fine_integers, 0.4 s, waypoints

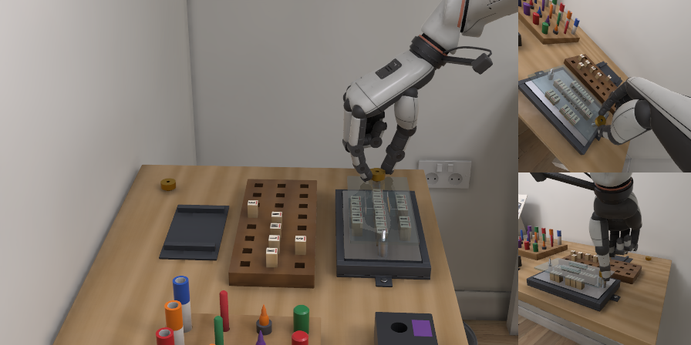R 276 -469 78, 1 -1 -100, 99 -11 1, 8, tips 13 46 177, 29 87 178, 9 63 101, -14 59 91, -30 57 82. Base. Camera 781 586 642, -25 -86 -44, -96 28 -2
27577,-46901,7789,23256,20920,-50,755,1271,4610,17670,2866,8721,17842,887,6269,10120,-1415,5854,9057,-3011,5721,8198,0,0,0

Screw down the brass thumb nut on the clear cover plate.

27550,-46902,7791,23266,20911,-56,1036,2135,4232,17670,2192,9043,17841,888,6259,10032,-1421,5850,9012,-2967,5725,8216,8,-7,0
